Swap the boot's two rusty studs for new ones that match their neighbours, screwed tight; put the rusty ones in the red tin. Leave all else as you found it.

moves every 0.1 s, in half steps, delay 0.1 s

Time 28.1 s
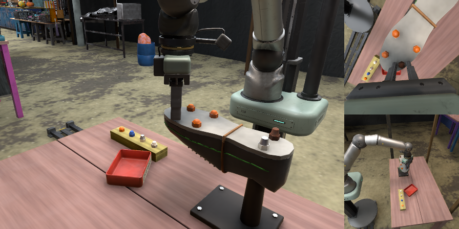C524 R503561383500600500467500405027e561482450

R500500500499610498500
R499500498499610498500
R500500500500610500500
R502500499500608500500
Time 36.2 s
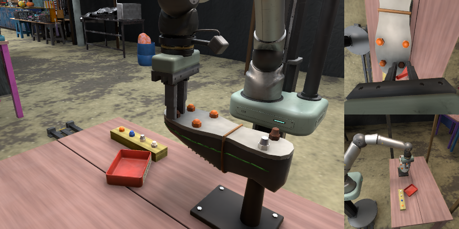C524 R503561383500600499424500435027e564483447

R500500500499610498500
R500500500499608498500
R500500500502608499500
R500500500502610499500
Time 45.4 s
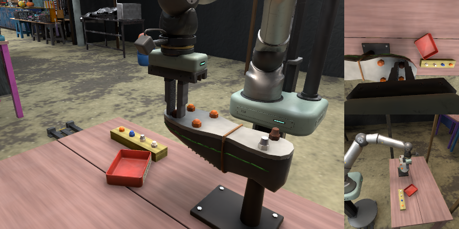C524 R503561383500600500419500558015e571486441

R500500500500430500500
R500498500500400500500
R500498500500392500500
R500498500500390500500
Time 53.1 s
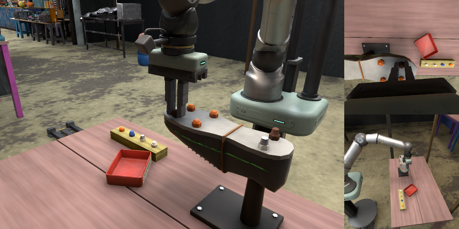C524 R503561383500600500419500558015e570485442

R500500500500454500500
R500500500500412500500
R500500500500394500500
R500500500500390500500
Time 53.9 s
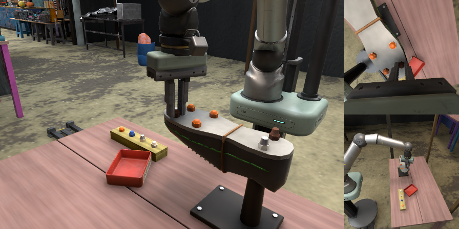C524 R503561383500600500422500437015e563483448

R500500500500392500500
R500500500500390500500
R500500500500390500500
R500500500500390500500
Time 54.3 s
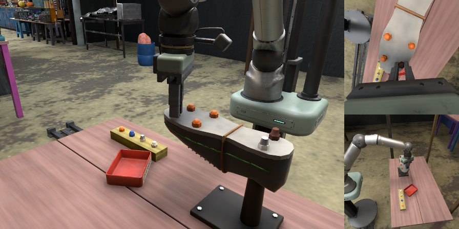C524 R503561383500600500504500400015e559482451

R500500500500390500500
R500500500498390501500
R500500500498390501500
R500500500500390500500
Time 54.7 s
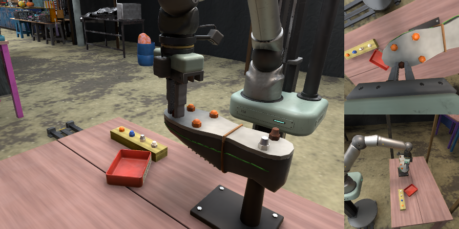C524 R503561383500600499570500429015e555481455

R500500500500392500500
R500500500500392500500
R500500500500390500500
R500500500500390500500
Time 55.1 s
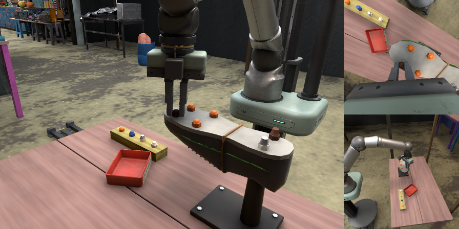C524 R503561383500600500600500504015e551482457

R500500500498390501500
R500500500500390500500
R500500500500390500500e486502508
R500498500500390500500
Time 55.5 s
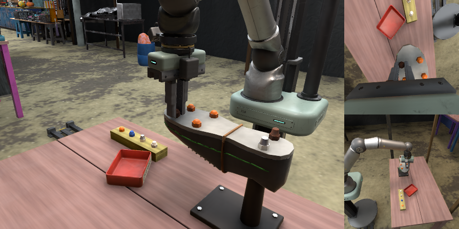C524 R503561383500600500564500577015e547482460

R500498500500390500500
R500498500500390500500
R500498500500390500500
R500498500500390500500
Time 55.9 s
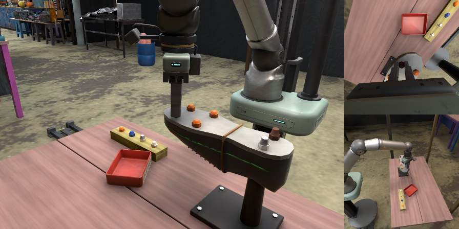C524 R503560383500600500485500599015e543483462

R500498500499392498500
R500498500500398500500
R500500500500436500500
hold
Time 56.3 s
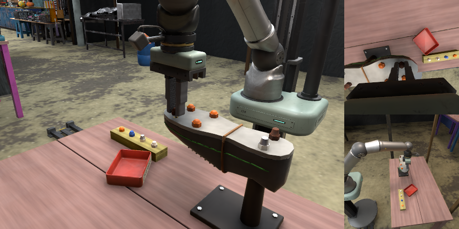C524 R503560383500600500419500559015e539485465

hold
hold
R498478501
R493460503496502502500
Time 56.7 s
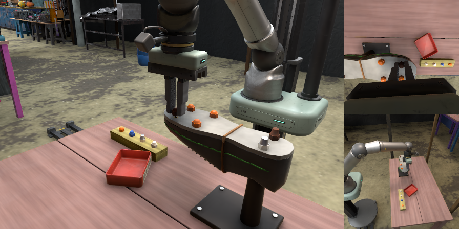C524 R503560383500600500419500558015e539485465

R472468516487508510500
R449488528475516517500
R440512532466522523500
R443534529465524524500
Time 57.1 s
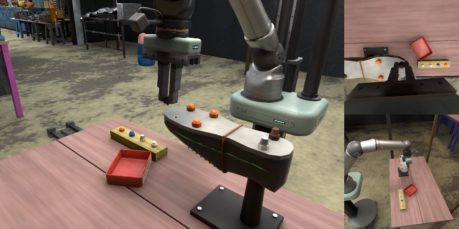C524 R495554387491599487424501565016e542477475

R445556530471528519500
R442572531478534509500
R448584526484536494500
R456590523486532482500
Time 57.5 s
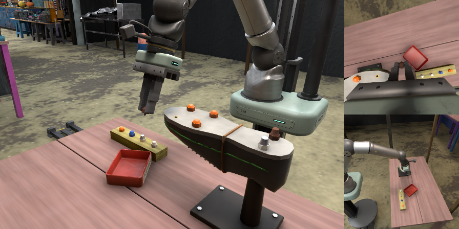C524 R483568393475593472440508580015e540477479

R463586520482526479500
R472576516481520480500
R481562510486514487500
R489548505492508492500
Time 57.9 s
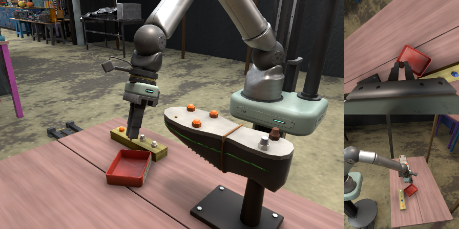C524 R476586398484592464459527587015e528485482

R496532502
R496520502499500498500
R500510500
R500504500
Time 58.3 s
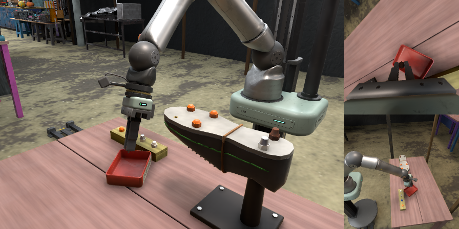C524 R475593398485592462461530587015e525488482

hold
hold
R500518496
R500536489
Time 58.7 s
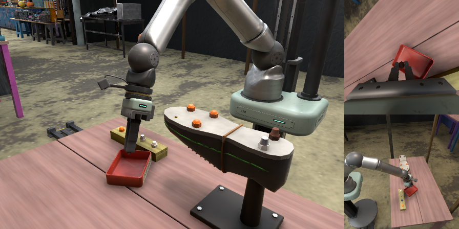C524 R475594398485591462461530587015e525489481

R501546487
R503546488
R501542493
R501536497
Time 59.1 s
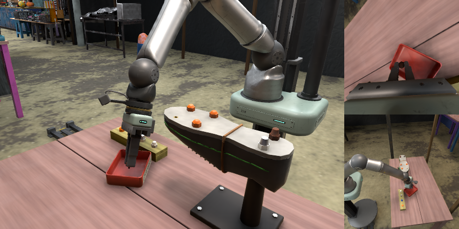C524 R475605395485592462461530587015e522494477

R501526502
R500516500
R500508500
hold
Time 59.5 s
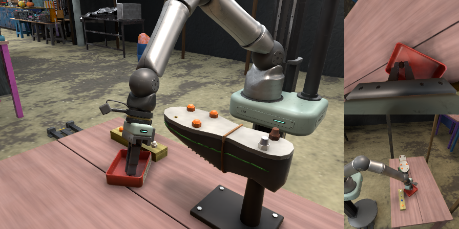C524 R475608395485591462461530587015e521496476

hold
hold
R500500500500500500512
hold
hold
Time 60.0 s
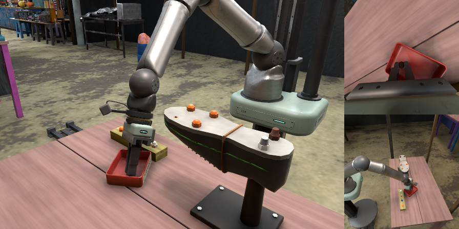C524 R475608395485591462461530587027e521496476

hold
R500488500
R501468502
R496452521503508501500
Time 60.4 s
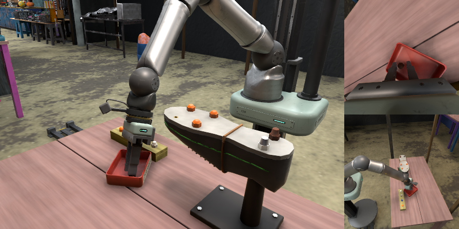C524 R475604396485592463462529588027e522495477

R485448552510518504500
R477458579514528507500
R474474598512536512500
R474486607508538509500
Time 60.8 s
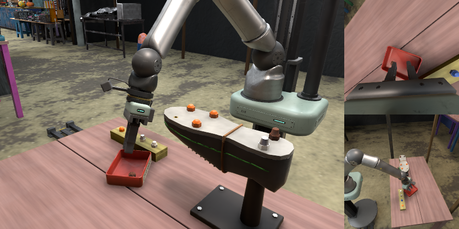C524 R470596414472593475482520596027e532483478

R473490605504536498500
R471494601506534482500e497490534
R475494589513530469500e477508534
R481494573517522464500
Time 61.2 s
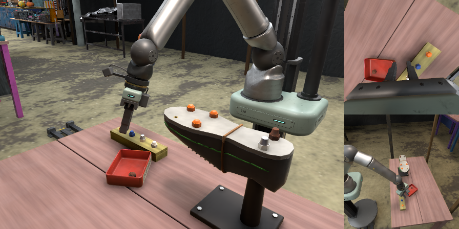C524 R465594435482598488508514599027e533480485

R484494565520518465500
R487498556516514471500
R485508548510510483500
R490514537507508491500
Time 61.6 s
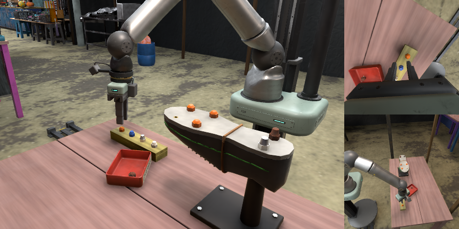C524 R462594446499600498518502598027e526485488

R495516519
R501514506
hold
R500500500
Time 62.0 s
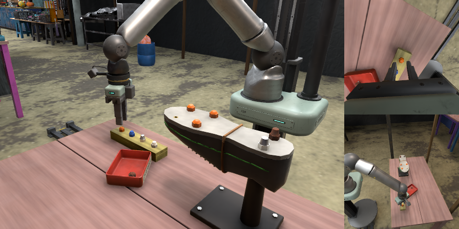C524 R461597449500600500520500598027e525487488

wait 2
R499512498
R499526498
R500530500
R500526500
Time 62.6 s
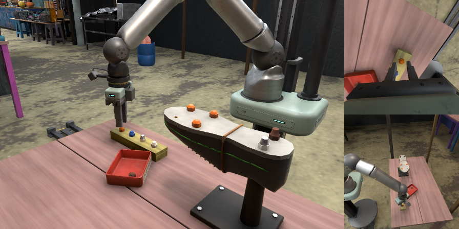C524 R461601449500600500520500598027e523489487

R500520500
R500514500
hold
R500502500
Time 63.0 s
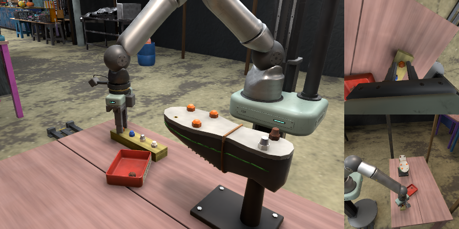C524 R461604449500600500520500598027e522490487

hold
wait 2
R498500501
hold
hold
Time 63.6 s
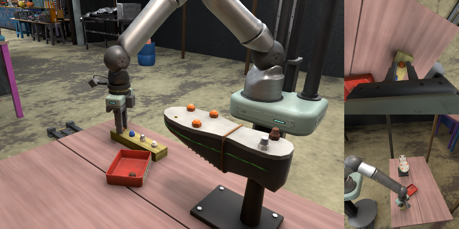C524 R461604449500600500520500598027e522490487

hold
R500500500500500500473
hold
hold
hold
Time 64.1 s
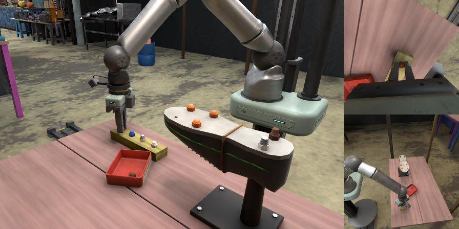C524 R461604449500600500520500598015e522490487

R502488499
R502468499
R508448488497494503500
R519434468496484510500
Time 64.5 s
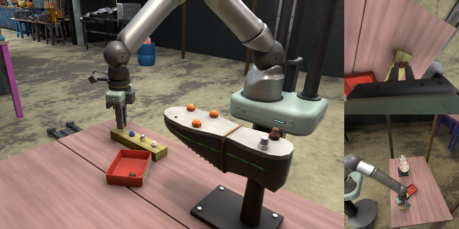C524 R462598448499600499518501598015e525487488

R533430449493476518500
R542438434488468527500
R546444428485464530500
R547448428487464531500
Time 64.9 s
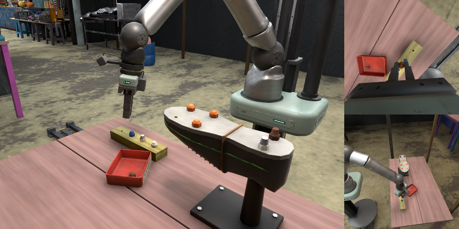C524 R470584434482598489494510599015e538475488

R548448425489462526500
R549446422495458519500
R548444423501458513500
R549444422507458506500
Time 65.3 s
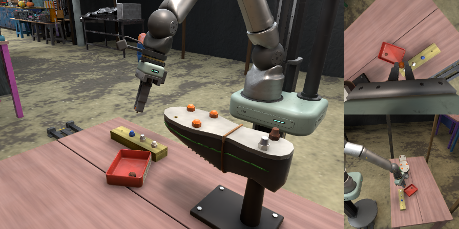C524 R481572417472593478463511592015e549469488

R548446425512458497500
R547448426519458490500
R547450426525460483500
R547452426528464479500
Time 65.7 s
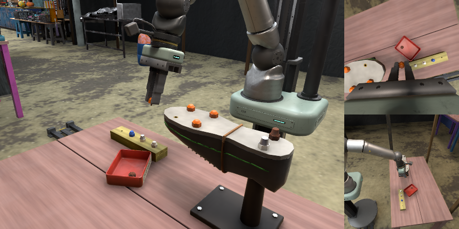C524 R493558399487598486433502574015e546472482

R546456428526468480500
R542464434521474482500
R535480444514480487500
R528504458508484494500
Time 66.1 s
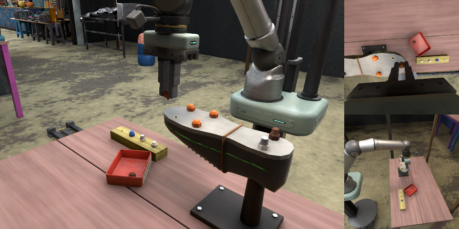C524 R501552386499600498422501562015e540481468

R517518473504490498500
R508520488
R501516497
hold
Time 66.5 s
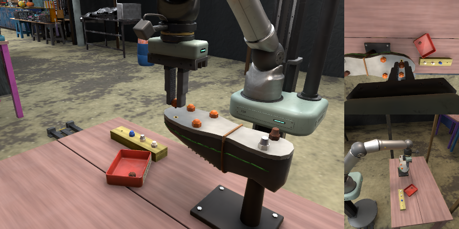C524 R503556383500600500419500558015e540484465

hold
hold
R501508502
R503518501
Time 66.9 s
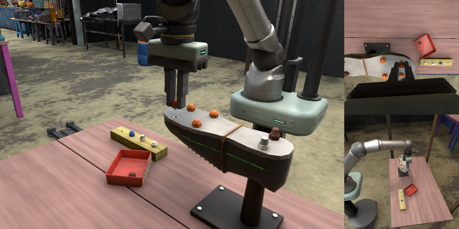C524 R503557383500600499419500558015e539484465

R500520500
R500520500
R500516500
R500510500
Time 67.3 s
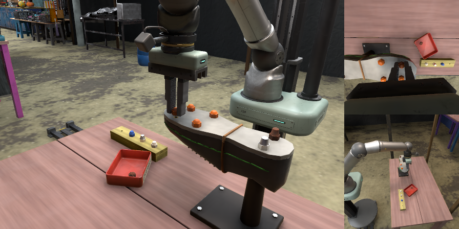C524 R503561383500600500419500558015e539485465

hold
hold
R500502500500544500500
R500502500500588500500
R499502498500602500500
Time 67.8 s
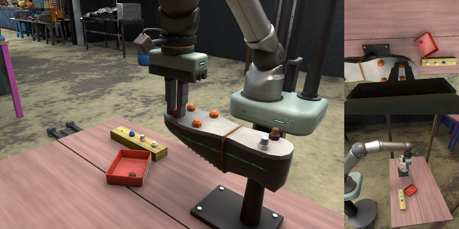C524 R504561383500600500442500581015e541484464

R499502498500604500500
R499502498500604500500
R500502500499604498500
R498502501499604498500
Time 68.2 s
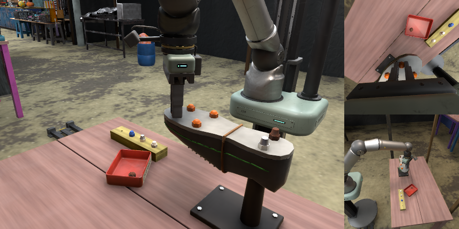C524 R504561383500600500517500599015e545483461

R500502500500602500500
R500502500500602500500
R500502500499604498500
R498502501499604498500
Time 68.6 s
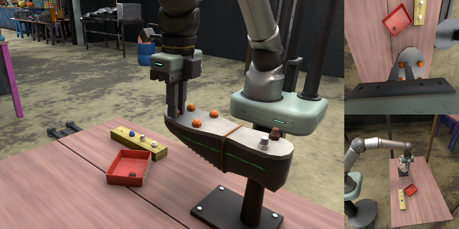C524 R503561383500600500576500565015e549482458

R498502501500604500500
R498502501500604500500
R498502501499602498500
R498502501499602498500
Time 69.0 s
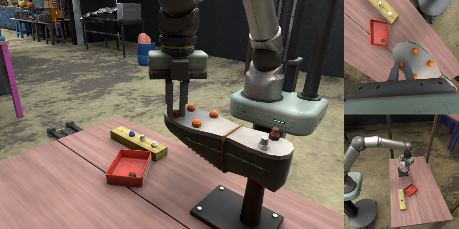C524 R503561383500600499598500483015e553481455

R500502500499604498500
R500502500499604498500
R500502500499602498500
R500502500499602498500
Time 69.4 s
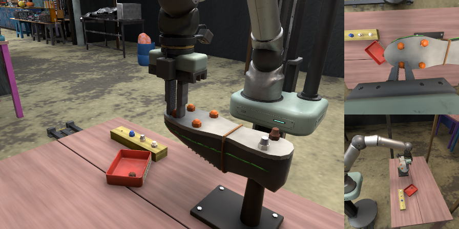C524 R503561383500600500557500418015e557481453

R500502500499604498500
R500502500499604498500
R500500500499604498500e523506482
R500500500499604498500
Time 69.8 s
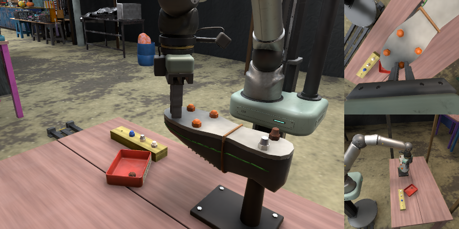C524 R503561383500600500491500400015e562482449

R500500500500602500500
R500498500499602498500
R500498500499604498500
R500498500500604500500
